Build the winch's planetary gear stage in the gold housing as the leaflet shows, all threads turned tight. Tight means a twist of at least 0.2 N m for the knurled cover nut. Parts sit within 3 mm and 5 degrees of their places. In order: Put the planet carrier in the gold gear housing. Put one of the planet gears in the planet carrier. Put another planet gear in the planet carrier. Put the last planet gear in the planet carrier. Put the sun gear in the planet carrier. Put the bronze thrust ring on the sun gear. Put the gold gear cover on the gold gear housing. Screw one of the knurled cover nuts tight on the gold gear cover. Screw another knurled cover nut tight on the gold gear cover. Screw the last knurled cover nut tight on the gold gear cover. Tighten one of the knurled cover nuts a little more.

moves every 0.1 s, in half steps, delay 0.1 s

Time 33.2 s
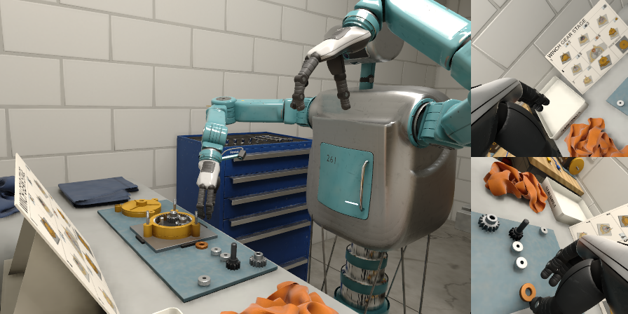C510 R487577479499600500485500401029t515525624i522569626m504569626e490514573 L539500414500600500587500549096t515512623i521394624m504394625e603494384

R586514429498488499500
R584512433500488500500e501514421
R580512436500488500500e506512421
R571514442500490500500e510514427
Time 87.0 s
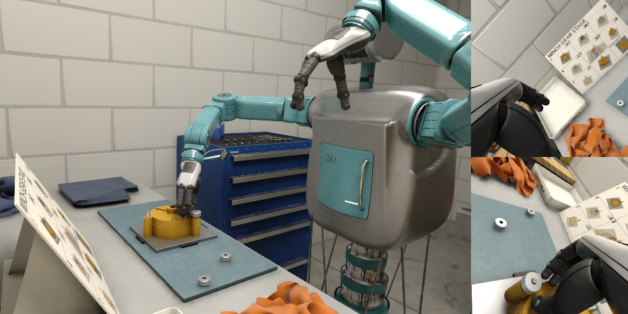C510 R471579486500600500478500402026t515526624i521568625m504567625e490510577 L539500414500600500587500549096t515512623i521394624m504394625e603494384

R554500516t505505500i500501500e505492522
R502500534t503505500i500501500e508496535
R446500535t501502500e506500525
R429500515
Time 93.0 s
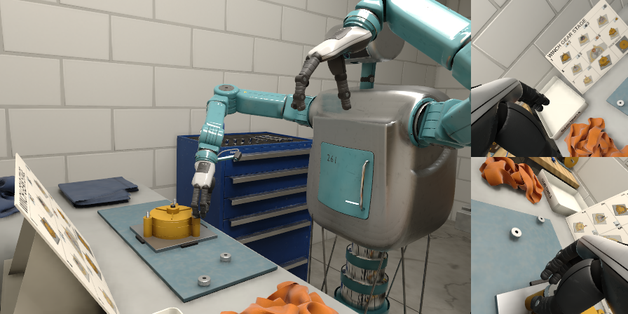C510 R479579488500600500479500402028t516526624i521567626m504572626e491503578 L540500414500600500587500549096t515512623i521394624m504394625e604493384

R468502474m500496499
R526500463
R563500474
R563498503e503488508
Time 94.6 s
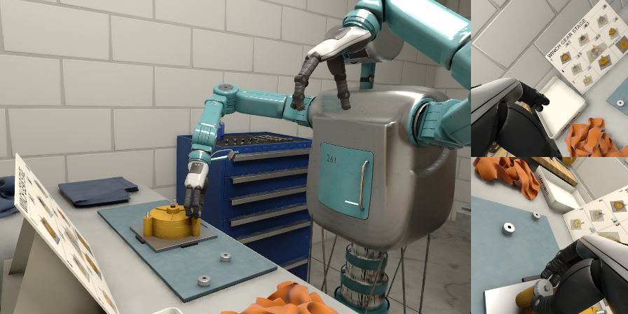C510 R476580487500600500478500402025t516527625i521567626m504567625e491503576 L539500414500600500587500549096t515512623i521394624m504394625e603494384

Rt500501500i500497500m500496501
Rt500508497i500494498m500499499
R500500500t502523492i499485494m500494497
Rt504536485i499477491m500490495
R500500500500508500500t504539482i499475489m501488495
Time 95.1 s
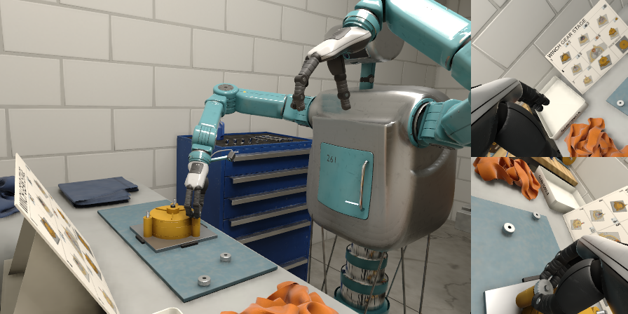C510 R476580487500600500478500402019t515529624i521563625m504564625e491503576 L539500414500600500587500549096t515512623i521394624m504394625e603494384

R498498499500522500500e501490498
R496498498500532500500i494480491m501487495
R495498497500534500500i491489495m501484493
R492498498499536502500t504534483m501483492
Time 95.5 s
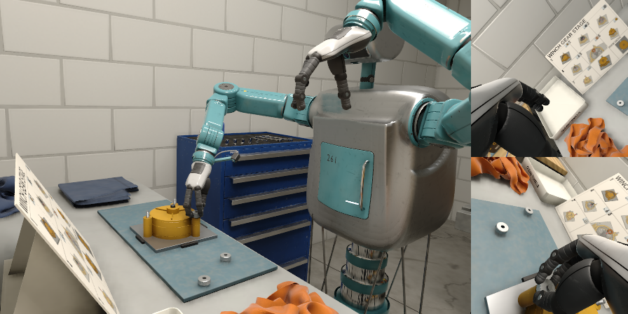C510 R477580487501600500463501407012t516533623i524554623m504566626e491502576 L540500414500600500587500549096t515512623i521394624m504394625e603493384

R484498501499538502500
R482498505501538503500t499525487i499485493m500484494
R481498509501538503500
R483500512501538503500t498519490i500482491e498502495
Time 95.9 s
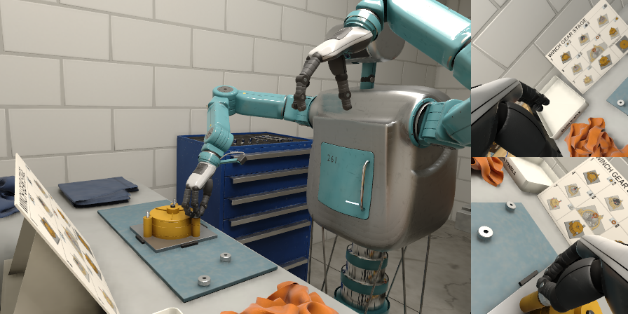C510 R477580485500600499442500419000t522549618i518554623m504563625e490505575 L540500414500600500587500549096t515512623i521394624m504394625e604494384

R483500517502540501500t498518490i503481491m501486495
R485500517502534501500t498518490i501481491
R488502516504524502500m501485494
R490502517504518502500t496519489i499480490
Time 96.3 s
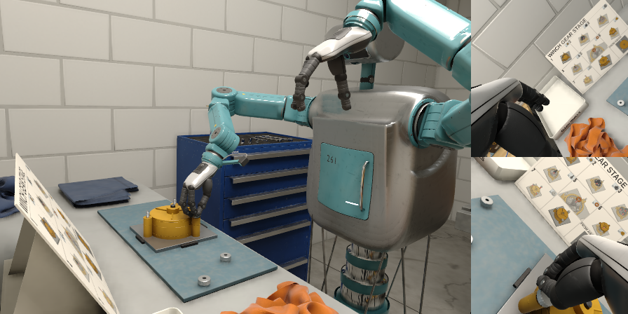C510 R476579485500600499425500434000t524551618i521554624m505562626e489506572 L540500414500600500587500549096t515512623i521394624m504394625e603494384

R491502515502516501500t496519489
R492502516502516501500m499484493
R492504516502516501500
R498504514503514499500t494519489i497477488
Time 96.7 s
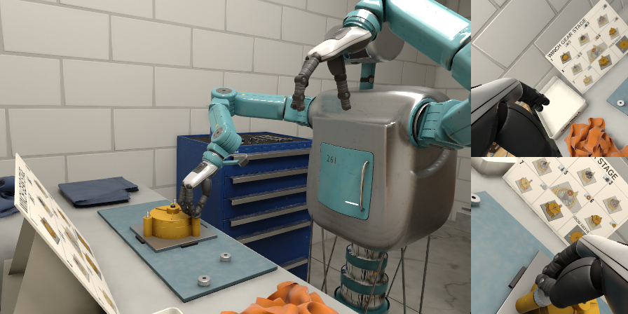C510 R475579486500600499419499441000t526551618i522555625m505560625e489506570 L539500414500600500587500549096t515512623i521394624m504394625e603494384

R498506514503514499500
R498506514503514499500
R500506515503514499500
R500506513504514500500
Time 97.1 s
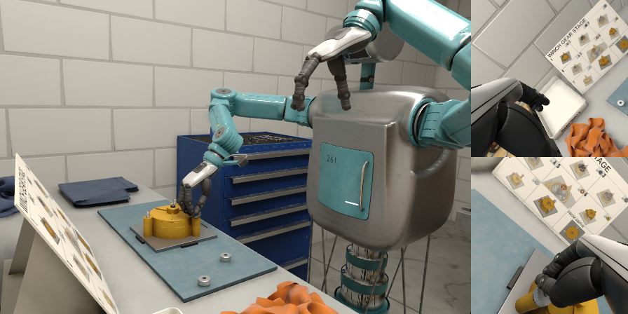C510 R475579486500600499414499448000t526551618i522556625m504560625e489507569 L539500414500600500587500549096t515512623i521394624m504394625e603494384

R500506513504516502500
R500506515503520499500
R500506515503528499500e499498484
R502506514503536499500e498498475
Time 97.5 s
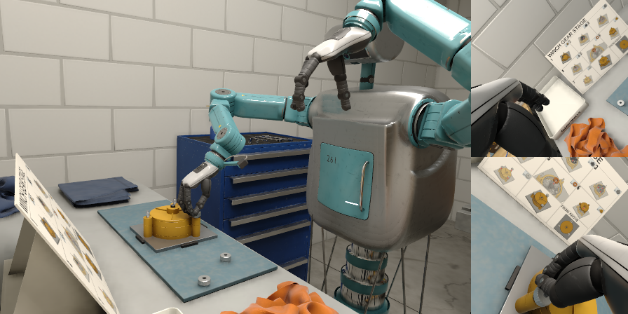C510 R475579486500600499409499458000t526551618i522556625m504560625e489507567 L539500414500600500587500549096t515512623i521394624m504394625e603494384

R502506514503538499500
R502506514503530499500t494520489
R505506513503516499500t494519489
hold
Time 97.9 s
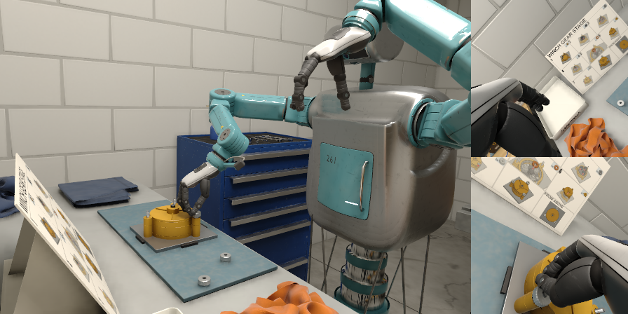C510 R474579486499600499402499479000t527552618i522556625m504559625e488507561 L539500414500600500587500549096t515512623i521394624m504394625e603494384

hold
R501500503500500500500
hold
R504500502i498476488
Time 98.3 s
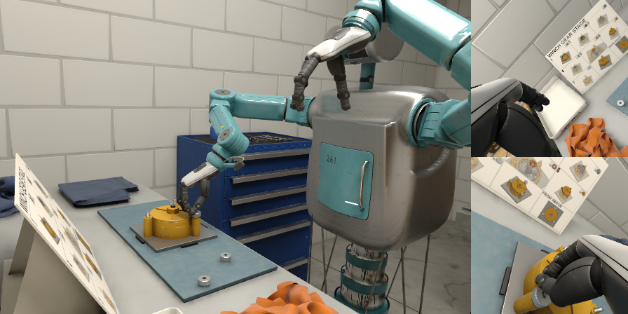C510 R474579486499600499402498479000t526552618i521556625m504557624e488507561 L539500414500600500587500549096t515512623i521394624m504394625e603494384

hold
Ri498475488
R502500501500500500500
Ri499475488
Rt496518488i498476488m500491496
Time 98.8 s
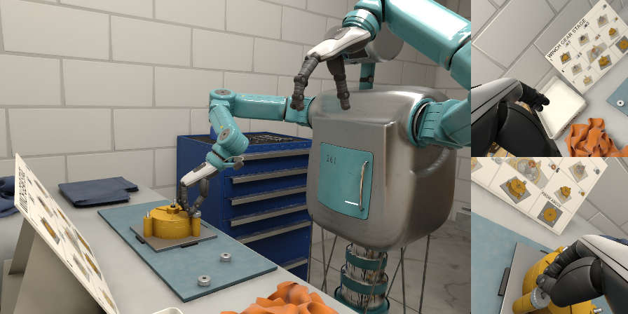C510 R473578486498600498402498480000t525552618i521557625m504555623e488507561 L539500414500600500587500549096t515512623i521394624m504394625e603494384

Rt496518487
Rt498516488i498477489
Rt496506494i498486494m501498499
Rt492486502i499503500m500508501
Rt491472504i499515502m500512501
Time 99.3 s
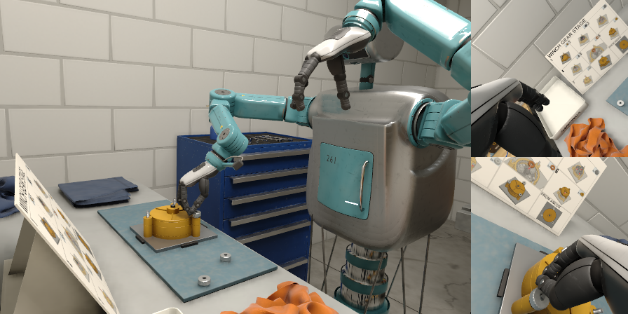C510 R473578486498600498402498480000t524548617i520556625m504555623e488507561 L539500414500600500587500549096t515512623i521394624m504394625e603494384

Rt492472505i500517503m500513502
R502504501t494477505i500512502m500510502
Rt495483504i500503500m500505501
Rt495486504
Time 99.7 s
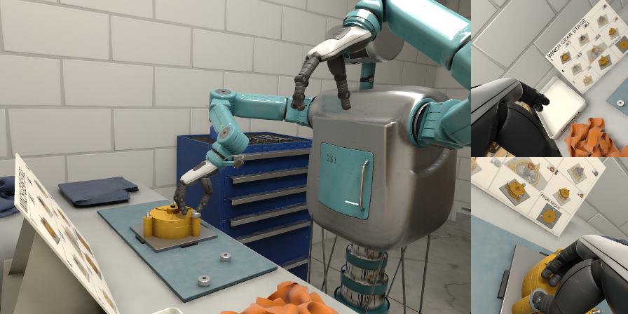C510 R473577486498600498402498480025t517530621i521572628m504568625e488507561 L540500414500600500587500549096t515512623i521394624m504394625e603494384

R505510504503498499500t496487504i500499499
R509516509506484496500t496489504i500499499
R515520516506470496500t497491503
R513522515503462497500
